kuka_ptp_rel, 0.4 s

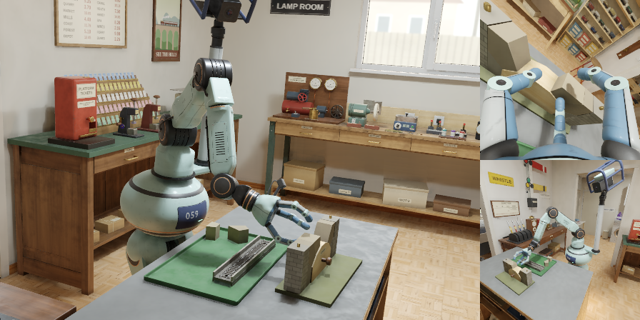R joints 25 43 109 126 58 -79, 636 -118 134, 88 33 -33, 40 -90 16, 64, tips 0 -40 146, 34 20 146, -35 20 146. Torso joints 310. Base. Camera 1341 -1247 615, -63 75 -22, 76 65 6

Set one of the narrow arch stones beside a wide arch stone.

PTP_REL {A1 3.89, A2 -5.64, A3 5.42, A4 -9.14, A5 -0.60, A6 4.17}
GRIP(56.7)
SET_thumb({thumb_x 0.0, thumb_y 1.4, thumb_z -0.5})
SET_index({index_x -2.6, index_y -1.5, index_z -0.5})
SET_middle({middle_x 2.5, middle_y -1.5, middle_z -0.5})
